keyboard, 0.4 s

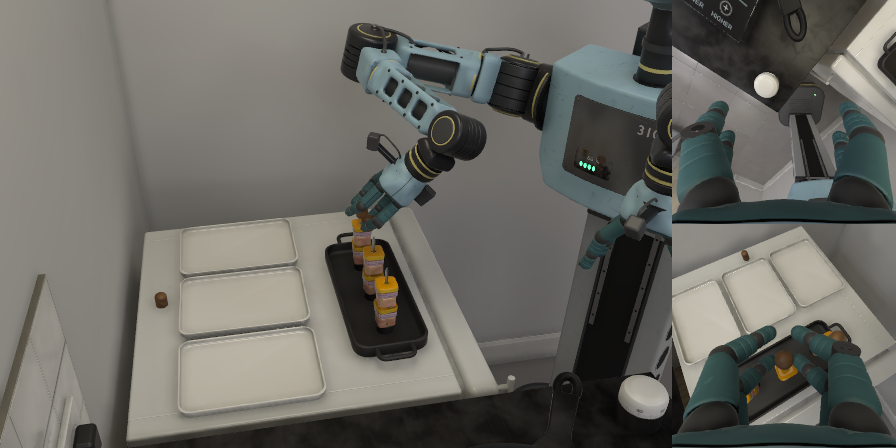R 38 651 1000, -63 75 20, 31 1 95, 14, tips 19 -15 131, 19 15 131, -19 17 131, -19 -17 131. L 380 553 699, 0 100 0, -71 0 70, 112, tips 19 66 131, 19 -66 131, -19 -66 131, -19 66 131. Base. Camera 837, -1 56 83, 100 1 0

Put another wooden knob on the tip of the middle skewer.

R> d1 f5 s1 middle 0 -1 -1 ring 0 1 0
